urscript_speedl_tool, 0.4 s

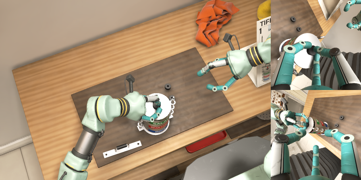R 214 949 501, -81 58 -11, 57 82 8, 54, tips 0 -37 147, 30 17 147, -29 17 147. L 51 1014 432, 74 60 32, 55 -80 22, 13, tips 0 1 142, 20 -10 146, -19 -8 146. Base. Camera 1205, -2 90 43, 100 3 0

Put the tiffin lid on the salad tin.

speedl(in_tool([0.000, 0.000, 0.000, 0.00, 0.00, 0.00]), a=5) # right
rq_move(187) # right
set_thumb([0.000, 0.016, 0.000]) # right
set_index([-0.012, -0.008, 0.000]) # right
set_middle([0.015, -0.009, 0.000]) # right
speedl(in_tool([0.000, 0.000, 0.000, 0.00, 0.00, 0.00]), a=5) # left
rq_move(255) # left
set_thumb([0.000, 0.002, 0.003]) # left
set_index([0.000, 0.000, 0.000]) # left
set_middle([0.000, 0.000, 0.000]) # left
set_base([0.000, 0.000, 0.000])
